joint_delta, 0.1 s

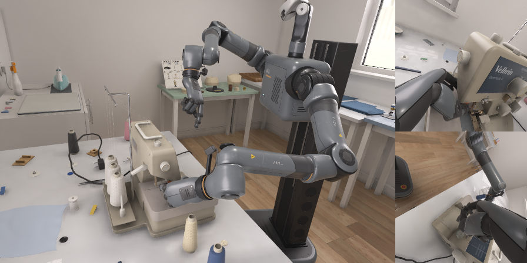R joints 114 33 -92 96 116 -50 -44, 516 144 1000, 41 -12 -91, -42 86 -30, 0, tips 35 77 95, 30 110 121, 6 40 65, -13 38 60. L joints 0 53 10 93 93 -56 32, 575 406 862, 16 -85 -50, -93 -29 21, 8, tips 16 -29 123, 25 -61 125, 6 -45 63, -14 -43 56. Torso joints 594. Base. Camera 605 1051 1312, -14 -91 -38, -99 12 6

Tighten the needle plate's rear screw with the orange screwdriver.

R500499500499500500499500t500500500i500499500m500500500r500500500 L501500499498500499498492t501492498i499505498m500500501r500501501 B500500500
